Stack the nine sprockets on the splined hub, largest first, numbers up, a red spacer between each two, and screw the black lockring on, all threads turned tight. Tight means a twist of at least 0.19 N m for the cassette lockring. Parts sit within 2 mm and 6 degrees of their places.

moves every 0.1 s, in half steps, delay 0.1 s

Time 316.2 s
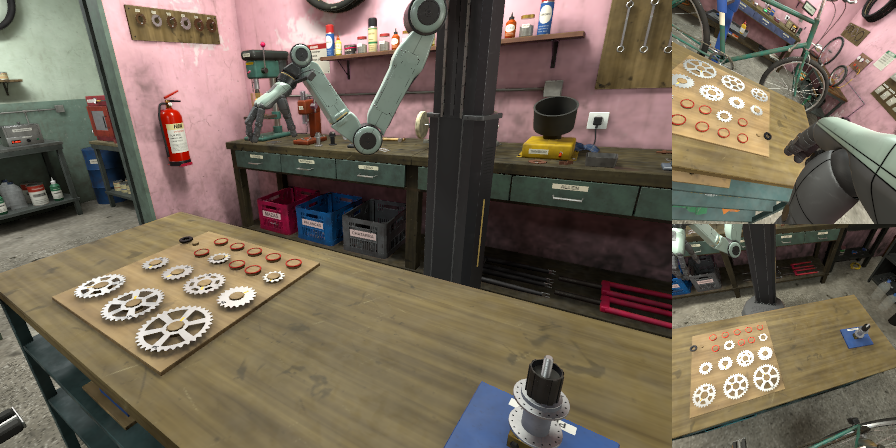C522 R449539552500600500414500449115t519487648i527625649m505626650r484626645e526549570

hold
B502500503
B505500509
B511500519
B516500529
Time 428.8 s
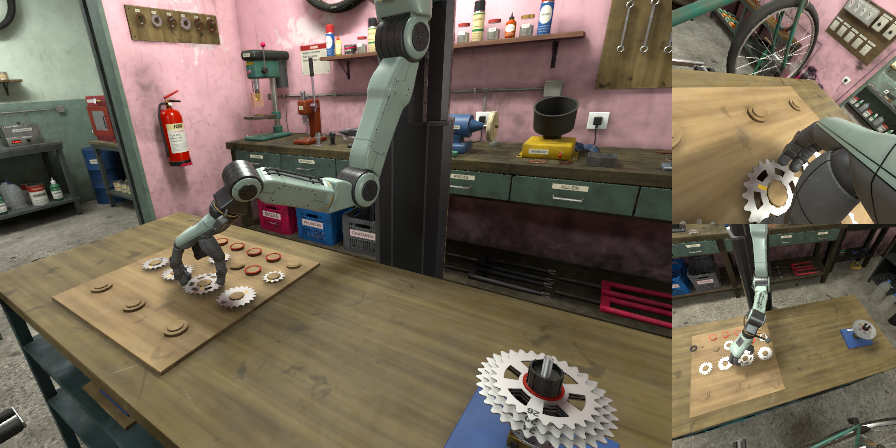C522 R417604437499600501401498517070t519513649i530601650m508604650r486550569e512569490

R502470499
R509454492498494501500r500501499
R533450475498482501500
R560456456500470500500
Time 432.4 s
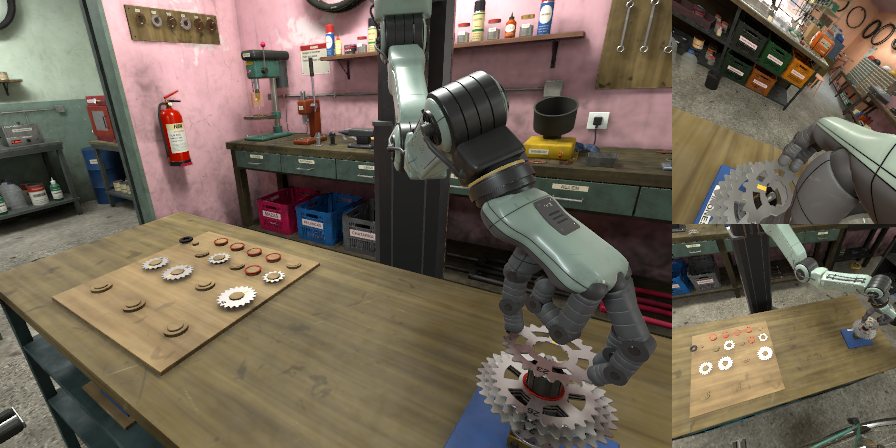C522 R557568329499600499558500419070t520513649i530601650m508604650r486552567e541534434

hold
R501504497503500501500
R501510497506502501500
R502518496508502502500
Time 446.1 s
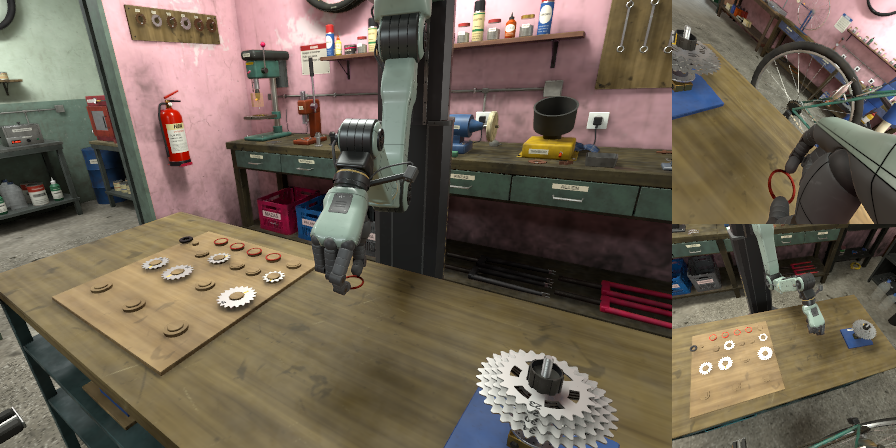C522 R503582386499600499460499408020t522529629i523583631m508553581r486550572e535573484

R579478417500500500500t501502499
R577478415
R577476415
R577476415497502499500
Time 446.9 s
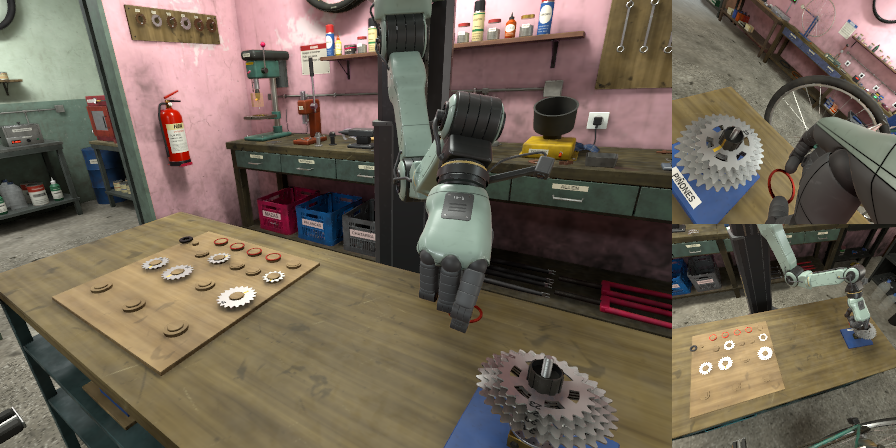C522 R540572346499600499459499409020t523529629i523583630m508553581r486550572e547556454

R572490421
R558500436
R531516464
R510522486
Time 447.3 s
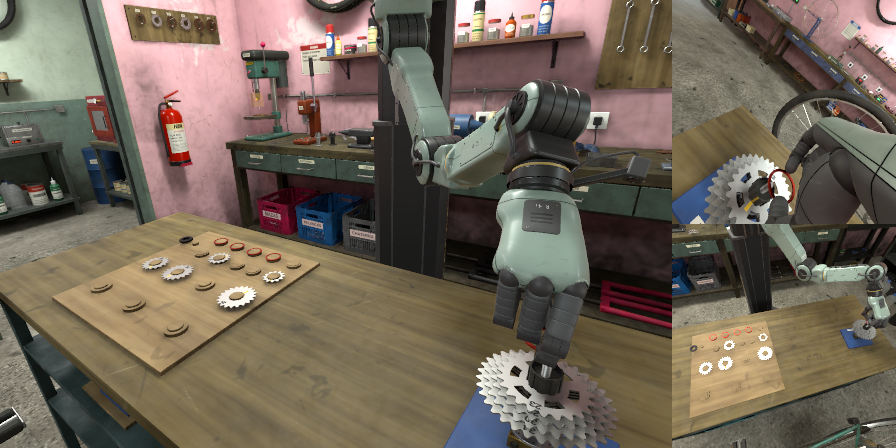C522 R555571330499600500458500409020t523529629i523583631m508553581r486550572e555543441

hold
R498504501
hold
hold
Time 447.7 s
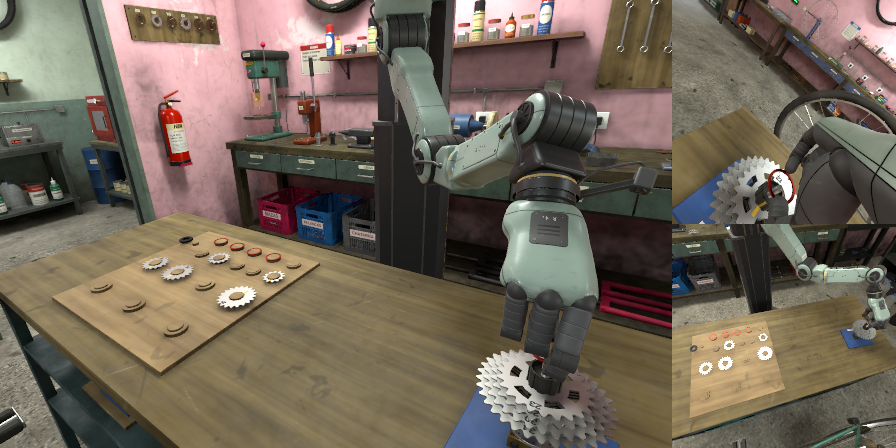C522 R556573329499600499458499409020t523529629i523583630m508553581r486550572e555542441

hold
hold
R496500501
hold
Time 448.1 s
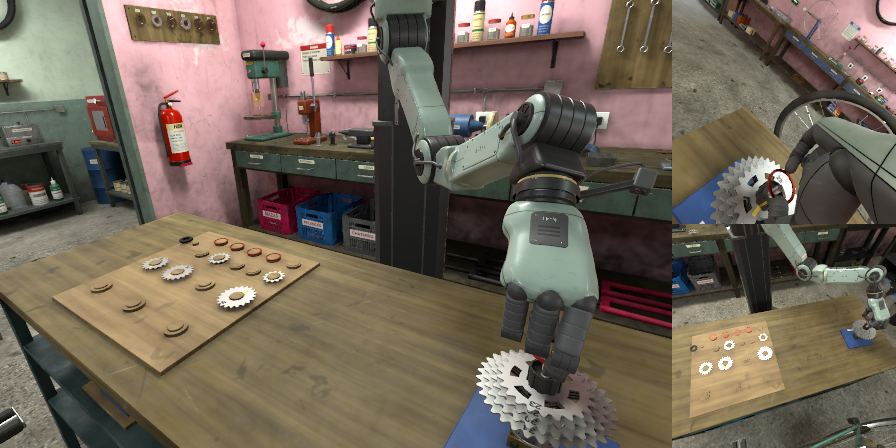C522 R556573329500600499458499409020t523529629i523583631m508553581r486550572e555542441

hold
hold
R500504500503500501500
R499510498506500501500
R498518497508500502500
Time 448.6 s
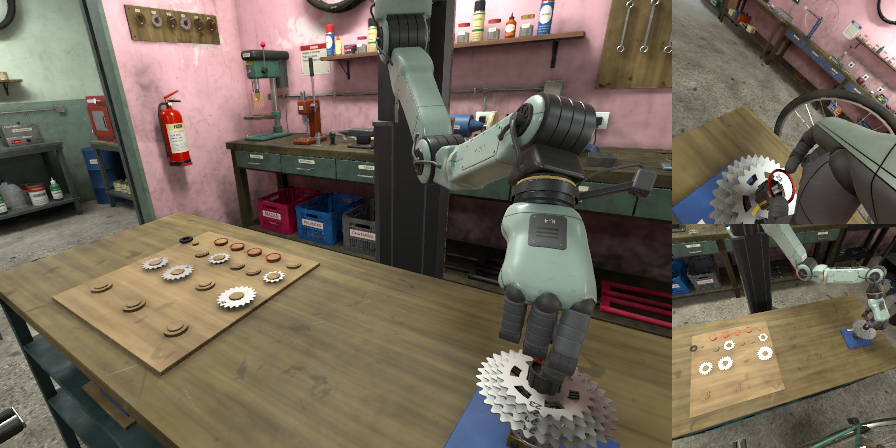C522 R555574329499600500458500409020t523529629i523583630m508553581r486550572e555542440

R498522497510500500500
R499518498508498502500
R500514500506498501500
R500506500503500501500
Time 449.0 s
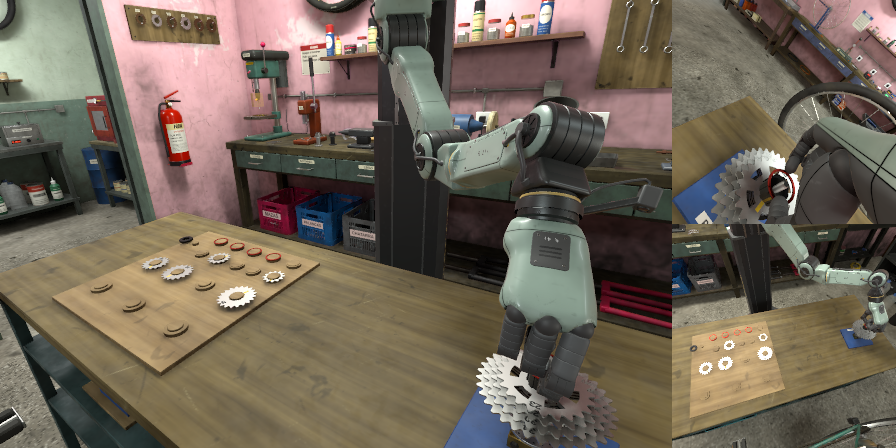C522 R555578329498600507459506409020t523529629i523583631m508553581r486550572e555539438

R501502502
R502502503
R502502503
R502500503496500501500
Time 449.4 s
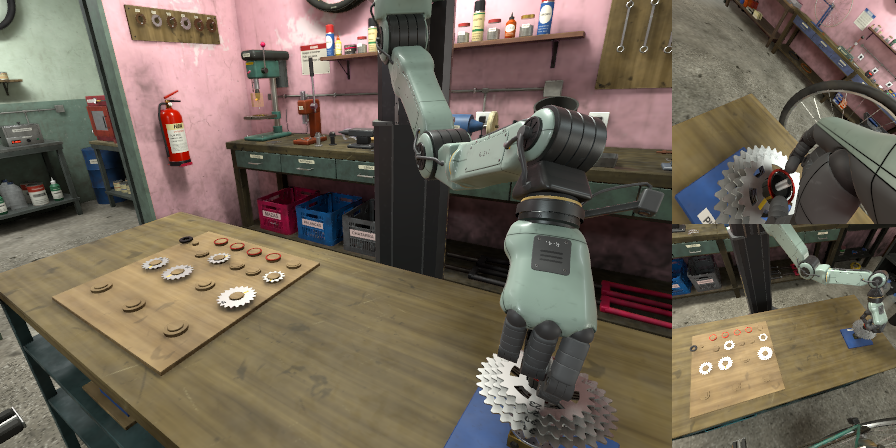C522 R555579330498600508459506409020t524529629i523583631m508553581r486550572e555539438

R501502504491500504500
R501504504489500505500
R501502502491500504500
R500504500
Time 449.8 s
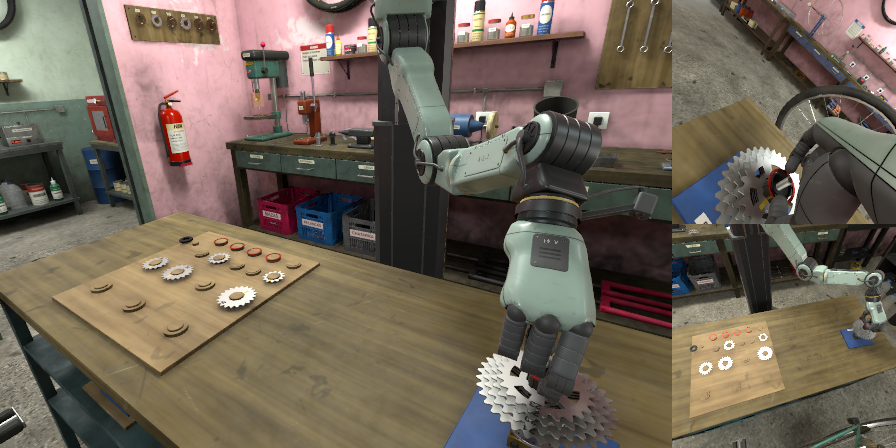C522 R555580330496600502458500409020t524529629i523583631m508553581r486550572e556542441

R499504498498500501500
hold
hold
hold
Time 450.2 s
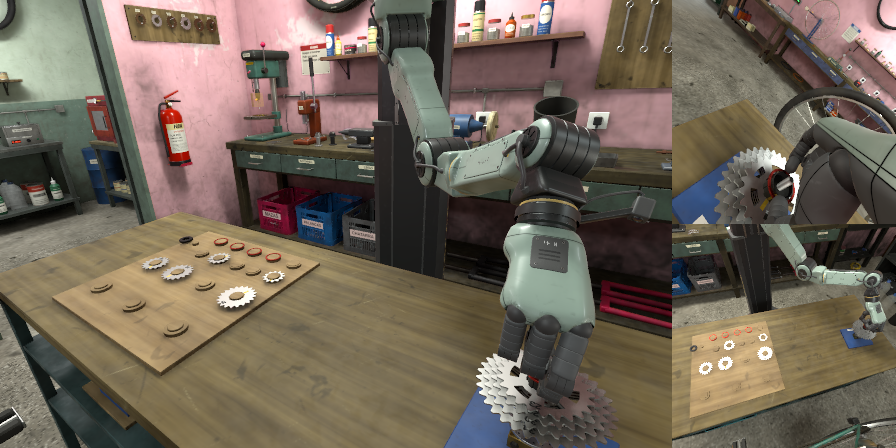C522 R555580329495600500458498409020t524529629i523583631m508553581r486550572e556544442

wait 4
R502502499
R502508499
R500514500
R500518500
R500514500
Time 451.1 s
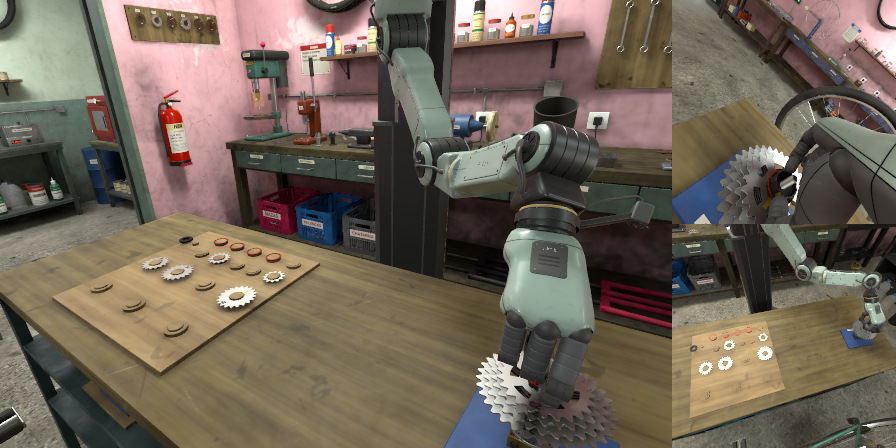C522 R555582329495600500459498409020t524529629i523583631m508553581r486550572e556544442

R500508500
R500504500
hold
hold
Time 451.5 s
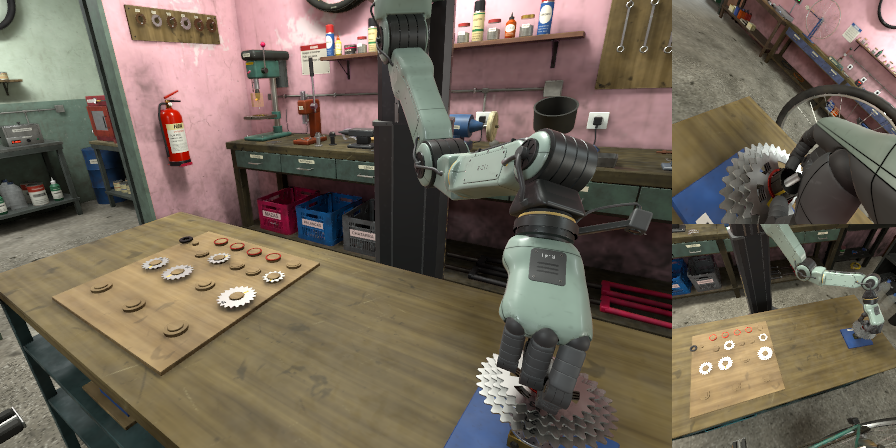C522 R555584329495600500459498409020t524529629i523583631m508553581r486550572e556544442

Rt499501500
Ri500499500
Rt500499500i500501500
hold
Rt501499500i500502500
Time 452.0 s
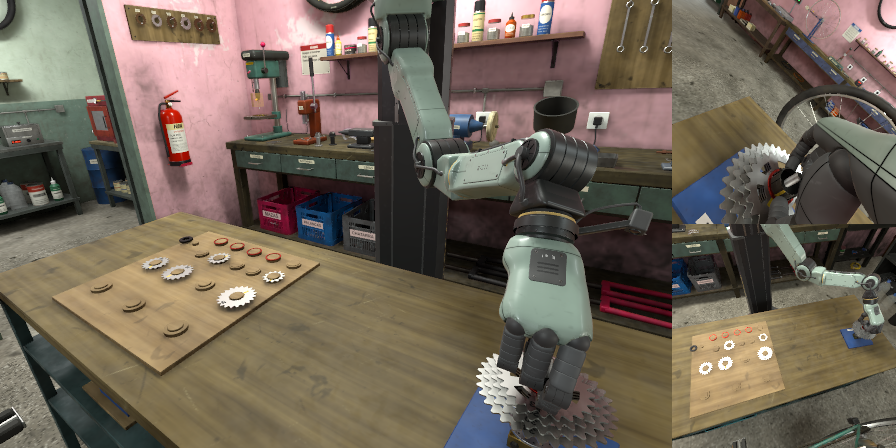C522 R555584329495600500458498409020t523529629i523583631m508553581r486550572e556544442

Rt501498500
Rt500498500i500503500
hold
Ri499502500m500500501r500500501
R500492500
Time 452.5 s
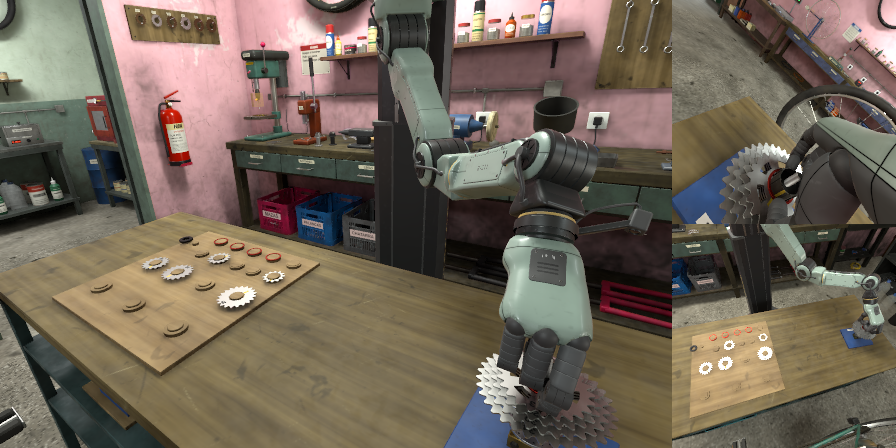C522 R555584329495600500458498409024t524526629i523586631m508553581r486550572e556544442

R500480500
R500462500t499500500m500500503r500499503
R500450500m500500505r500498504
R500442500m500500506r500499505
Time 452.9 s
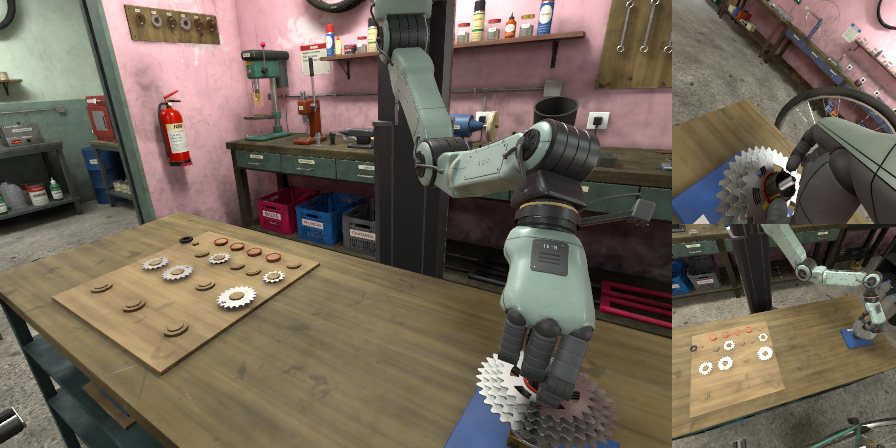C522 R555580329495600500458497409025t523526629i522587630m508553583r486550574e556544442

R500444500
R500458500r500500502
R500474500m500500501
R500488500r500500501
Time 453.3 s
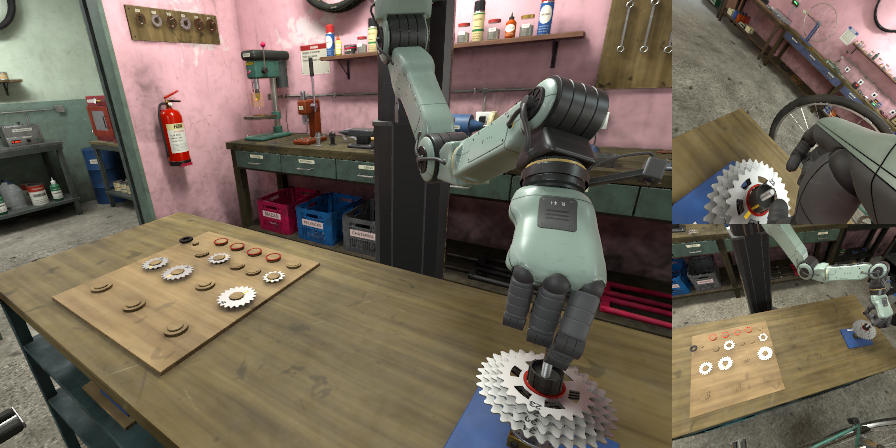C522 R555568329495600499458497409024t523526629i522587630m508553588r486549579e557541439

Rr500500501
Rm500500501
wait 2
Rt500498505i500504507m499500505
Rt500488515i501516517m499502524
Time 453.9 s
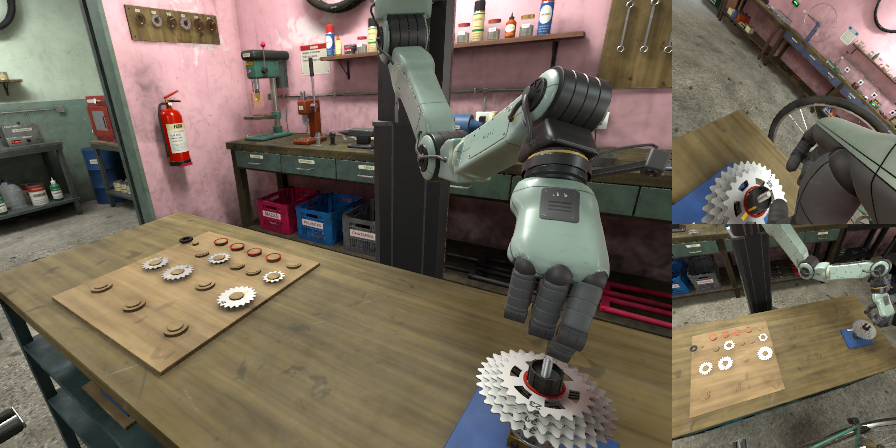C522 R555567329495600500458498409025t523526629i522587631m508552590r486549580e557540439

Rt500474519i505529518m498527548
Rt500468513i507530509m500564551
Rt499475504i506516502m501561532
Rt497488499i504504500m502540510
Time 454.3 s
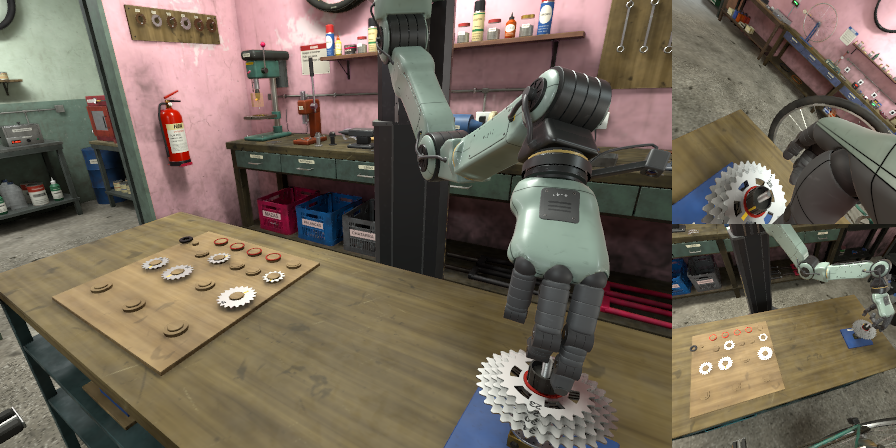C522 R555567329495600500458498409094t523495649i528621650m506596647r486549580e557540439

Rt497495498i502503499m501519500
Rt498498499i501503499
hold
hold
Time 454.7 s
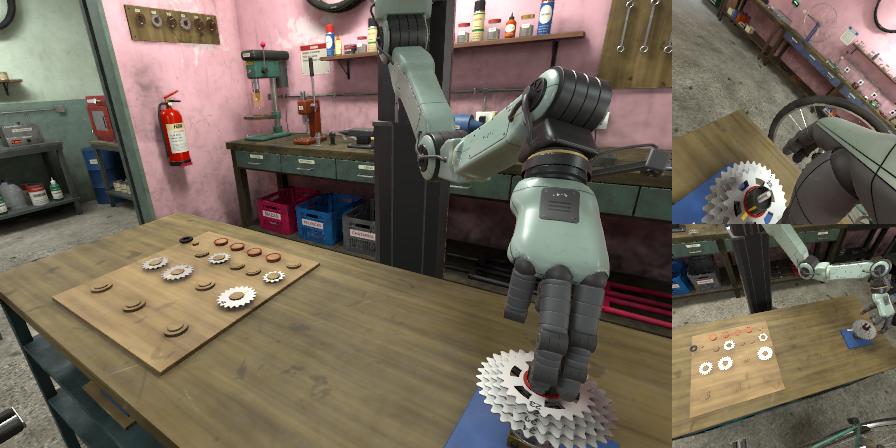C522 R555567329495600500458498409115t520488647i530625649m508625650r486549580e557540439

hold
R490492510t500507501i500495501m500498500
R475486520t500510501i500491501m500494500
R451494538t500512501i500489501m500491500
R426506558t500511500i501490500m500490500
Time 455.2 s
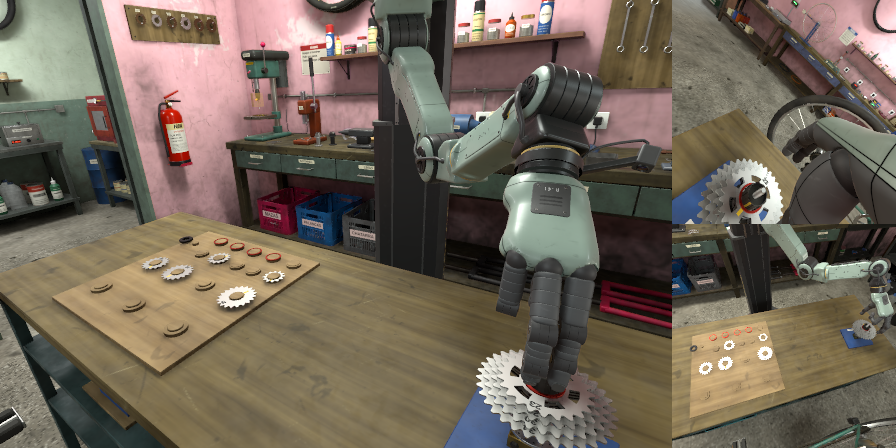C522 R553565331495600500459497409109t520494648i530620650m508623650r486549580e555542440

R412518570502502499500t500511500i501490500m500490500
R407522574t500506500i500490500m500490500
R406524575502502499500t500506500i500495500m500489500
R404526576i500495500m500495500
